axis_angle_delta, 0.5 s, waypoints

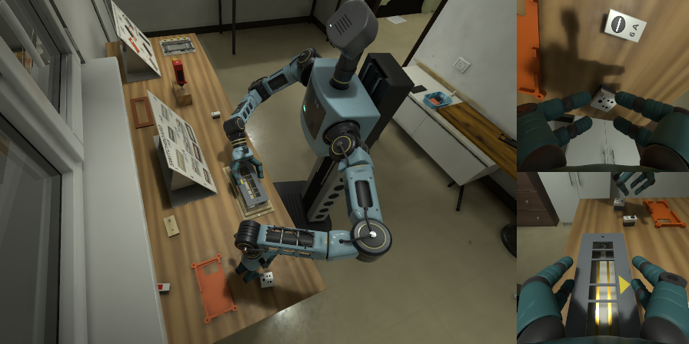R 355 133 96, -22 80 -56, 97 26 0, 80, tips 19 -48 131, 19 48 131, -19 50 131, -19 -50 131. L 360 478 70, -18 16 -97, -82 -57 6, 26, tips 19 21 109, 19 -21 109, -19 -21 109, -19 21 109. Base. Camera 462 680 933, -15 -56 -81, -99 13 9

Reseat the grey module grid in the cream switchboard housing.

right position: 0.0 0.0 0.0; gripper: 8.0; thumb: 0.0 0.0 0.0; index: 0.0 0.0 0.0; middle: 0.0 -4.4 -0.6; ring: 0.0 4.4 -0.6
left position: 0.6 -0.1 0.1; rotation: 0.27 -0.02 0.96 16.9; gripper: 2.6; thumb: 0.0 0.0 0.0; index: 0.0 0.1 0.0; middle: 0.0 0.0 0.0; ring: 0.0 0.0 0.0
base: 0.0 0.0 0.0
